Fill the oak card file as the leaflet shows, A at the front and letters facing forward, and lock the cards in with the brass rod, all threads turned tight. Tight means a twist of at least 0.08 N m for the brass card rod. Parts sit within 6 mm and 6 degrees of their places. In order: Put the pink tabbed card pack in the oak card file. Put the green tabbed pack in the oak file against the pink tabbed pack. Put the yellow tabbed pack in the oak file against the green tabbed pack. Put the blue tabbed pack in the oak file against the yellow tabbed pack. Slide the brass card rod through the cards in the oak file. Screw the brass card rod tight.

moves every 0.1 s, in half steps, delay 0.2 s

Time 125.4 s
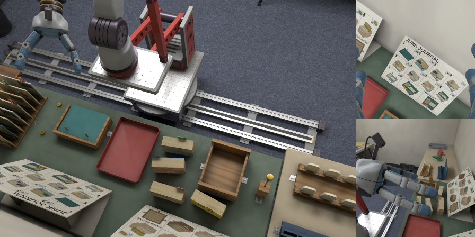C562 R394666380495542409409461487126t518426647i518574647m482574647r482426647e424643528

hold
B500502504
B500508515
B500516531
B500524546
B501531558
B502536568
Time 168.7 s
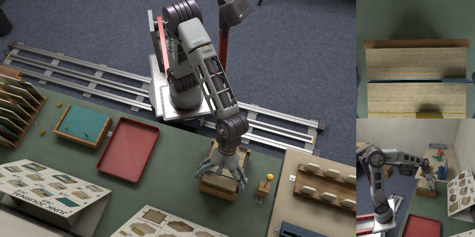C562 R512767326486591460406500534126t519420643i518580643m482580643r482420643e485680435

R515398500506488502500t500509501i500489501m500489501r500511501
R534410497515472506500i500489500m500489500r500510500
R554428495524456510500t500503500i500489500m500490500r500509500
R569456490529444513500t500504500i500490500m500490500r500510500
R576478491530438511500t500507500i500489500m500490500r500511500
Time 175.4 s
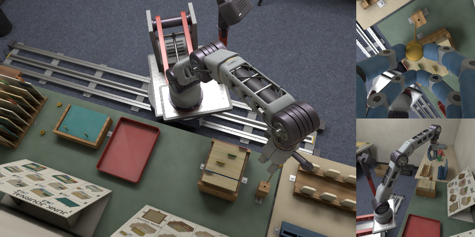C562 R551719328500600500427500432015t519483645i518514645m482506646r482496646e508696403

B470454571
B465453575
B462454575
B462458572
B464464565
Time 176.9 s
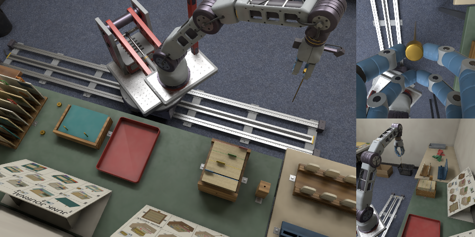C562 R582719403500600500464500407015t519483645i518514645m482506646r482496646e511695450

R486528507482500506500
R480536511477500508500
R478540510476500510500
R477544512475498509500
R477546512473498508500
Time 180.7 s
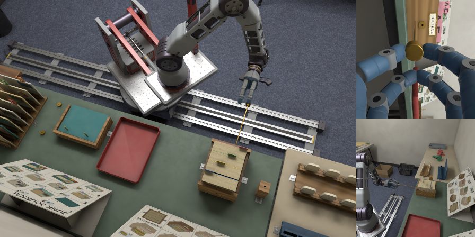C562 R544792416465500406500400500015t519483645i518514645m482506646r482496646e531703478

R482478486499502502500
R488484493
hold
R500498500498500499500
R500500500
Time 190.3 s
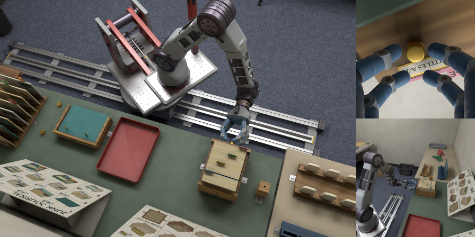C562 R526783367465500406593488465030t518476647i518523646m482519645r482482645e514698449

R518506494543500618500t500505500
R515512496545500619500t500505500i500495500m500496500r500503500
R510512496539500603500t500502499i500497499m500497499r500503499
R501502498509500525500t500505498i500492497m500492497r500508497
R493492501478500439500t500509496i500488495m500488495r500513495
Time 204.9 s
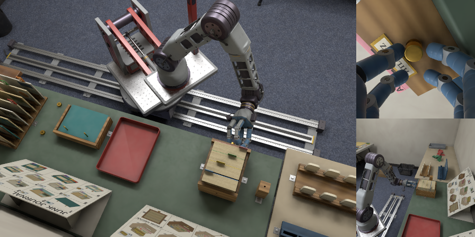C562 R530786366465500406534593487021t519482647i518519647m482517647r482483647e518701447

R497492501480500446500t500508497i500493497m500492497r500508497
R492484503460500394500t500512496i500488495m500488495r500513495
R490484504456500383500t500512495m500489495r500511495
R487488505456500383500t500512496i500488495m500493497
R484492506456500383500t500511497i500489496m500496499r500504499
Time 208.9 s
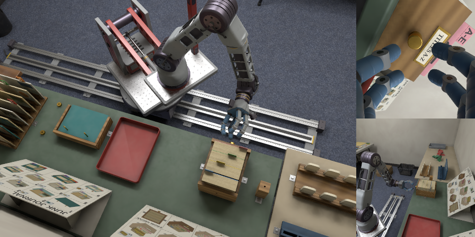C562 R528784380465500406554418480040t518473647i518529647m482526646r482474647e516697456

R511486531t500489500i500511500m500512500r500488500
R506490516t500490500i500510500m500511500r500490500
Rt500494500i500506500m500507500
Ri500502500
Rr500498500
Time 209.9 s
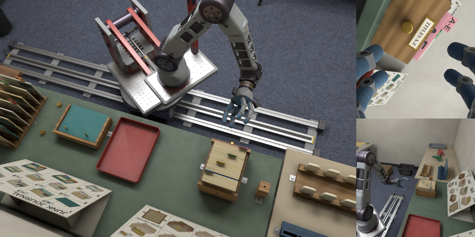C562 R531781388465500406554418480074t518455647i518545646m482545646r482455647e515695462

hold
hold
hold
hold
hold
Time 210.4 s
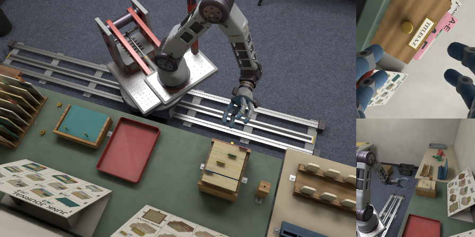C562 R531781388465500406554418480074t518455647i518545646m482545646r482455647e515695462

done
